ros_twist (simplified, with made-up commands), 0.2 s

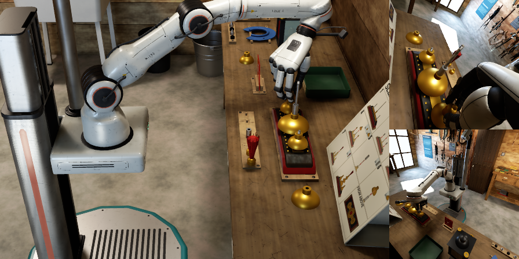R 670 76 126, 0 0 -100, -71 -70 0, 15, tips 21 48 176, 34 85 178, 8 84 177, -14 61 80, -31 59 72. Base. Camera 325 -1452 1040, 1 82 -57, 100 -2 -1

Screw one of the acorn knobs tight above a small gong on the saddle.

twist: {linear: {x: 0.001, y: 0.000, z: -0.001}, angular: {x: -0.02, y: 0.00, z: 0.22}}
gripper: {position: 0.014}
thumb: {thumb_x: -0.010, thumb_y: -0.066, thumb_z: 0.020}
index: {index_x: 0.010, index_y: 0.046, index_z: 0.015}
middle: {middle_x: -0.002, middle_y: 0.039, middle_z: 0.014}
ring: {ring_x: 0.000, ring_y: 0.000, ring_z: 0.000}
little: {little_x: 0.000, little_y: 0.000, little_z: 0.000}
cmd_vel: {linear: {x: 0.000, y: 0.000}, angular: {z: 0.00}}
